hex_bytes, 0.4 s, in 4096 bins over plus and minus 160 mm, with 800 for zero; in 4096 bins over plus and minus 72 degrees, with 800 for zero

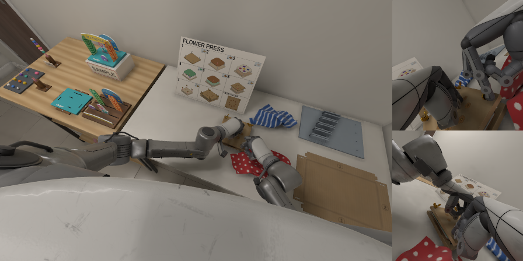R 217 683 287, -23 87 43, -27 -48 83, 0, tips 23 48 87, 19 47 133, 7 47 80, -11 43 72. L 213 693 365, 44 87 23, -69 49 -54, 0, tips 23 -48 87, 18 -52 135, 7 -47 80, -11 -43 72. Base. Camera 736, 0 88 48, 100 0 0

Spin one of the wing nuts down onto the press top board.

70388883C800800800FFF8008008007F88248078008008008008008007FA801801800800800FFF800800800800800800800800800800800800800800800
